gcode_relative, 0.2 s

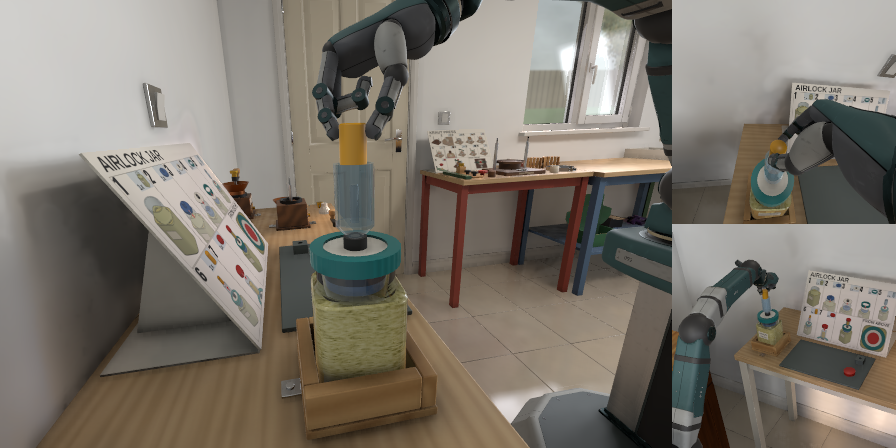R 760 159 273, 22 48 -85, 91 -42 0, 10, tips 15 30 125, 15 65 125, 7 44 67. Camera 827 453 267, -15 -95 -28, -99 17 -4

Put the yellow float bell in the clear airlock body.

G91 G1 X-0.1 Y0.3 Z-10.7 A0.0 B0.0 C0.0 S0.0
